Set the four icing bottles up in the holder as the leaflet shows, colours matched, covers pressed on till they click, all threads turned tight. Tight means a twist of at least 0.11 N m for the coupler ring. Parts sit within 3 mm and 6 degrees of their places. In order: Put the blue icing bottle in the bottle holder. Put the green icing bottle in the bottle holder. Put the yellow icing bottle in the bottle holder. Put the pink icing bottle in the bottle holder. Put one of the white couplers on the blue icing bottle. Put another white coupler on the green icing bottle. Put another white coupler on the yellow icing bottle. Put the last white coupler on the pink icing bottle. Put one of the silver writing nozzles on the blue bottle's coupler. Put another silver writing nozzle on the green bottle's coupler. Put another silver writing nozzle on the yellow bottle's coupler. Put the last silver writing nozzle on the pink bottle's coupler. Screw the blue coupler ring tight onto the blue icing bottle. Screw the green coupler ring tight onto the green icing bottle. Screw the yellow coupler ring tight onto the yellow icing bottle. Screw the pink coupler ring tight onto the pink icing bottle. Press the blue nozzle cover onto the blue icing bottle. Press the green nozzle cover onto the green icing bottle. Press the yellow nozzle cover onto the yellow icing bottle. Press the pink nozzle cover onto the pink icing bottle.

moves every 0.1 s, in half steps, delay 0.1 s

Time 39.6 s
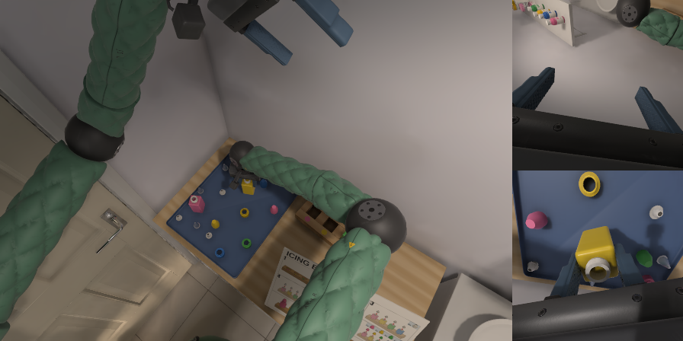C560 R478763382500600500403500523043e551649294 L514565330572567481452568556110e400629345

R601496450499520498500
R601496450499522498500e555502442
R603496449500522500500e555498438
R604494448500520500500e553500437
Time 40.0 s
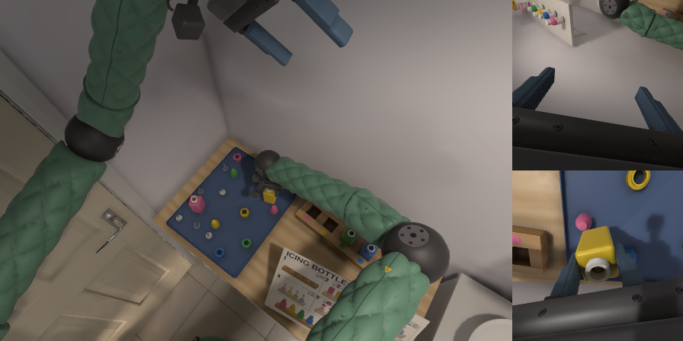C560 R499762372500600500407500537043e565648280 L514565330572567481452568556110e400629345

R602496447500520500500e547504439
R600494448500520500500e544502438
R600494448500520500500e542502436
R600496448499520498500e538504438
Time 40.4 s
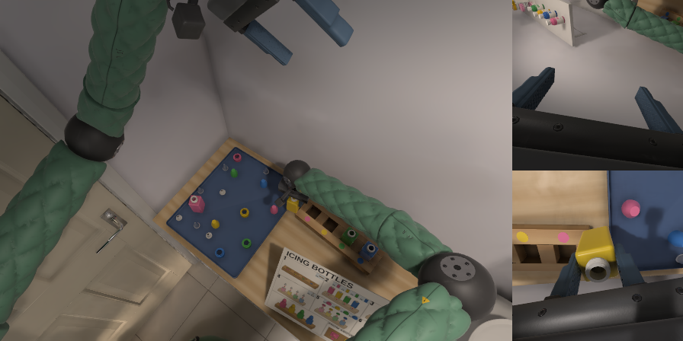C560 R521762361500600501414500551043e578645264 L514565329572567481452568556110e399629346

R595494452499524498500e530506445
R583496459500528500500e525508454
R573498463500524500500e519506460
R563506464e515514466
